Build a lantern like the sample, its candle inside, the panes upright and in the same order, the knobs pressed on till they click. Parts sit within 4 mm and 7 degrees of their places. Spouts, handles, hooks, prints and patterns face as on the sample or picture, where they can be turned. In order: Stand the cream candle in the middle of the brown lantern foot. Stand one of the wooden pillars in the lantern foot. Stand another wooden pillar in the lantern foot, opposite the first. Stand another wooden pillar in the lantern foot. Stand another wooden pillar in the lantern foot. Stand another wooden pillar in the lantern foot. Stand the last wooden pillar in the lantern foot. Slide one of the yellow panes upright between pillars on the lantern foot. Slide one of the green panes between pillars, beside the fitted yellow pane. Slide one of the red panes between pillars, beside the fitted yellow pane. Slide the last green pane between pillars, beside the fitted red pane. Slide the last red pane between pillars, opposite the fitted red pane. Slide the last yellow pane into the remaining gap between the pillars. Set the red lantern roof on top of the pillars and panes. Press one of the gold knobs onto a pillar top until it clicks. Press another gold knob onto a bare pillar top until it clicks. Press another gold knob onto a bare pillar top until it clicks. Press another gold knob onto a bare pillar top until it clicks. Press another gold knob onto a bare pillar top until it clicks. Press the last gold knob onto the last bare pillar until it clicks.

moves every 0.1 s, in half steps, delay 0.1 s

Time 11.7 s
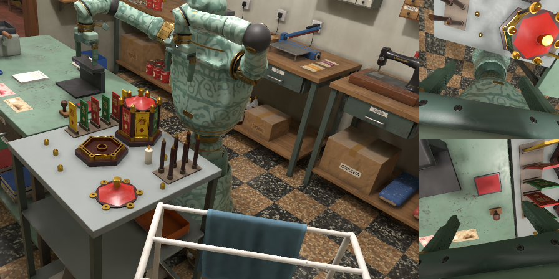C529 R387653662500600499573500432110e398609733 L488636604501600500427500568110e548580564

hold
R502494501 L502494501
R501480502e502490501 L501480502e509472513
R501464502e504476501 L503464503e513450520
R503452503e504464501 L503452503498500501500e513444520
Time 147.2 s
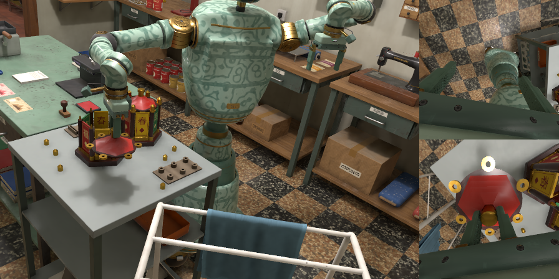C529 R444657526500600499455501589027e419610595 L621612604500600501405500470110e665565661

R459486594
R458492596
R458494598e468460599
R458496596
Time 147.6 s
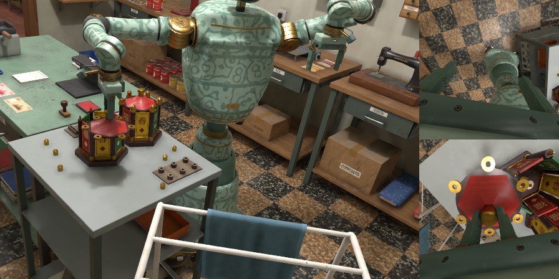C529 R435653546500600499455501589027e409600615 L621612605500600501405500470110e665565661

R460500590
R463504585
R471508565
R482512541
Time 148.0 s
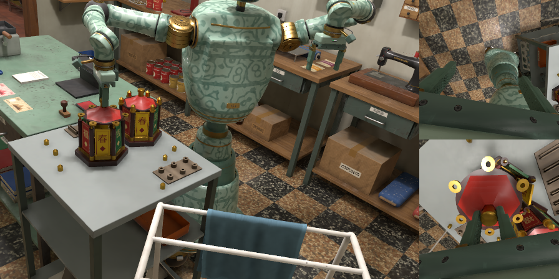C529 R426654566500600499455501589027e406593636 L621612605500600501405500470110e665565661

R491508518
R498502506
hold
hold
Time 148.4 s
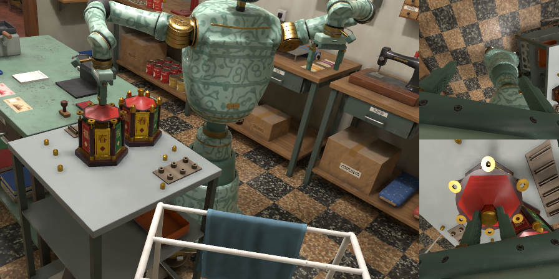C529 R424655572500600499455501589027e406592642 L621612605500600501405500470110e665565661

hold
R499502502
R499508502
R499508502
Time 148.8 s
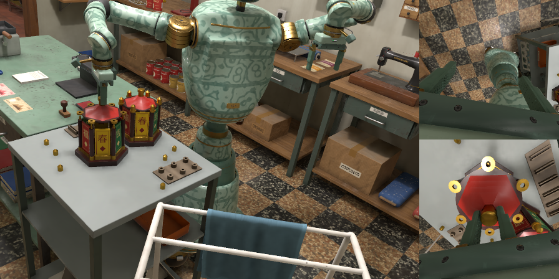C529 R424656572500600499455501589027e406592642 L621612605500600501405500470110e665565661

R499508502
R500508500
R500508500
R500506500
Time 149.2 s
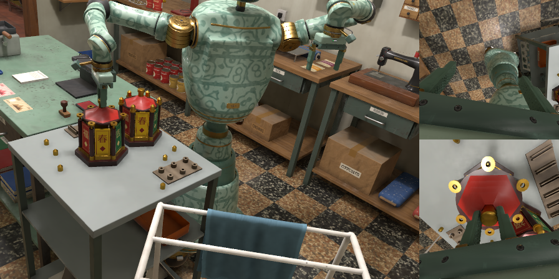C529 R424658572500600499455501589027e406592642 L621612605500600501405500470110e665565661

R499506502
R499508502
R500508500
R500506500e498512499
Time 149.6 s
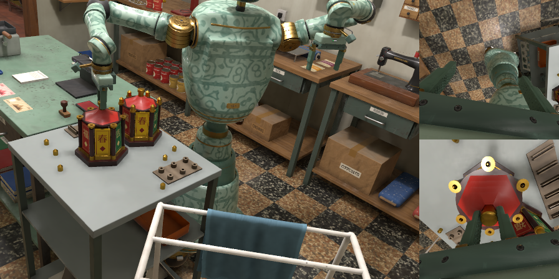C529 R424660572500600499455501589027e406592642 L621612605500600501405500470110e665565661

R502506501e498510499
hold
R499500502
hold
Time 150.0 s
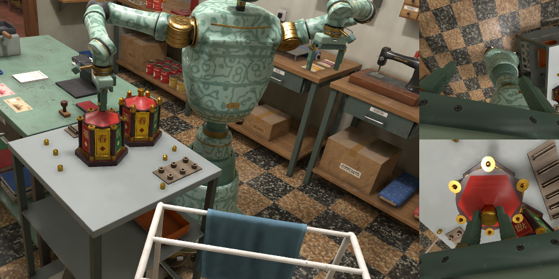C529 R424662572500600499455501589027e406594641 L621612605500600501405500470110e665565661

hold
R500500500500500500523
hold
hold
hold
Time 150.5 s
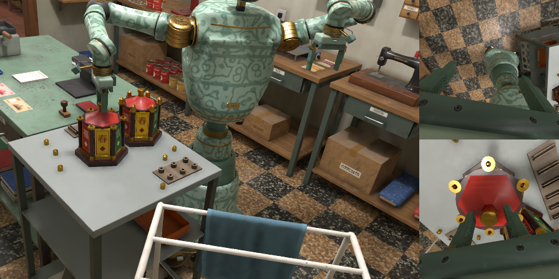C529 R424662572500600499455501589050e406594641 L621612605500600501405500470110e665565661

R500498500
R499484502
R499468502
R498454501500504500500
R489448501500508500486
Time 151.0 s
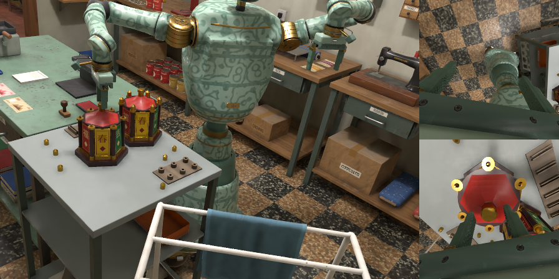C529 R424657572500600499455501589050e406593642 L621612605500600501405500470110e665565661

R468468503500510500500
R448496506500512500500
R429526509500514500500e500512515
R421548509500516500500
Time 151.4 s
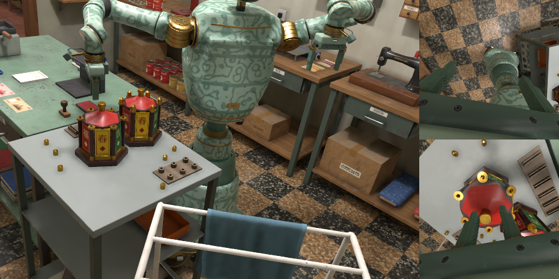C529 R415652573500600499463501593036e406590645 L621612605500600501405500470110e665565661

R418556510500518500500
R414558509500518500500
R414558509499518502500
R416560510499518502500
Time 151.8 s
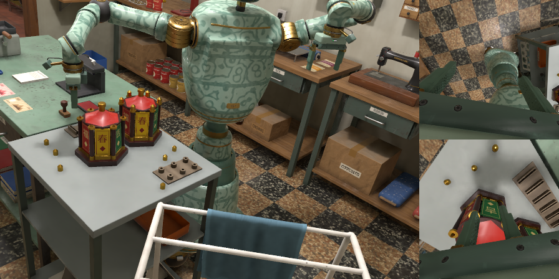C529 R396665575501600500476501597036e406594646 L621612605500600500405500470110e665565661

R416558510499518502500e497526482
R416560510499518502500
R423566507499518502500
R434576506500518500500
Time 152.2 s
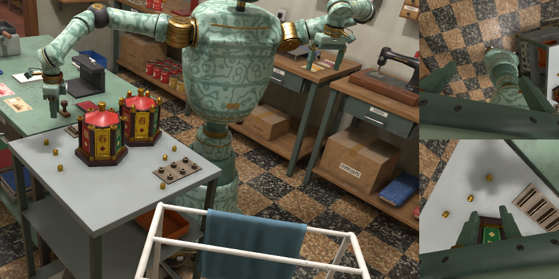C529 R378679578501600500490500600036e405599642 L621612605500600500405500470110e665565661

R457582504499516502500
R479584502499516502500
R492568500499514502500
R498546499499508502500
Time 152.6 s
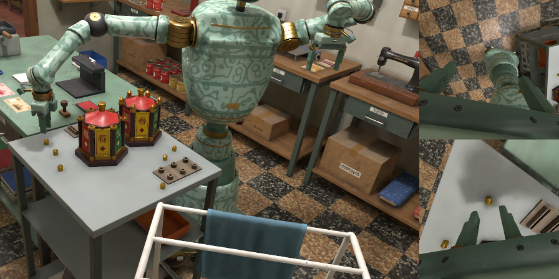C529 R370697578501600500503500600036e405605631 L621612605500600501405500470110e665565661

R500524500
hold
hold
hold
R502516501
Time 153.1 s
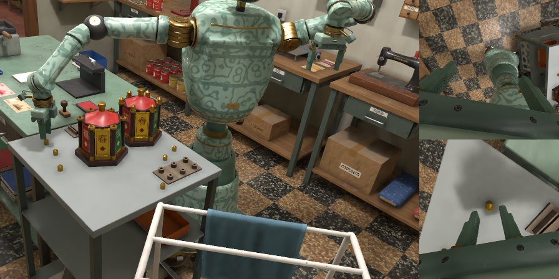C529 R370701578500600500505500600036e406606627 L621612605500600501405500470110e665565661

R500532500
R498536499
R500532500
R500518500498500501500
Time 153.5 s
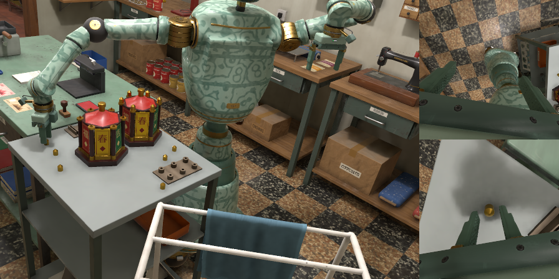C529 R370707578500600500505500600036e407608622 L621612605500600501405500470110e665565661

hold
hold
R500500500500500500464
R500500500
